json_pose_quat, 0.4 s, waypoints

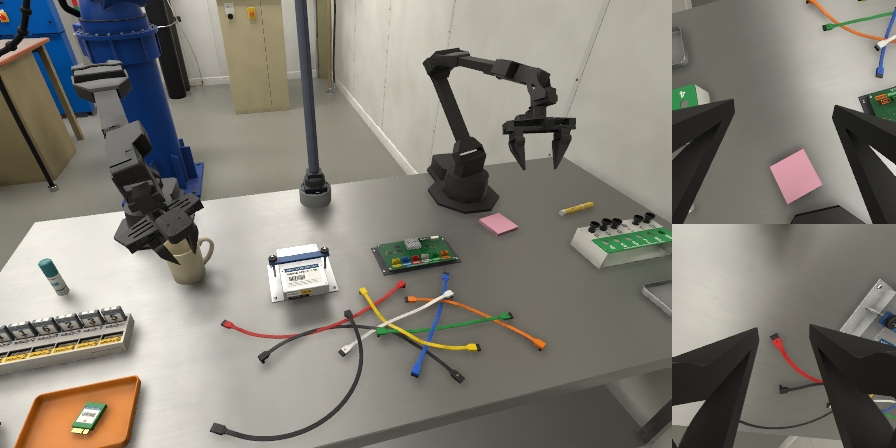R 386 -310 149, -2 20 -98, -58 79 18, 34. L 309 494 234, 60 -10 -79, -26 -96 -7, 66. Camera 998 -104 646, -79 13 -60, 17 99 -1
{"right": {"position": [0.386, -0.310, 0.149], "rotation": [0.020, -0.305, 0.947, 0.101], "gripper": 0.034}, "left": {"position": [0.309, 0.494, 0.234], "rotation": [0.008, 0.937, -0.135, 0.321], "gripper": 0.066}}

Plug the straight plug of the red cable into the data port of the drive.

{"right": {"position": [0.409, -0.295, 0.125], "rotation": [0.009, -0.630, 0.774, 0.069]}}
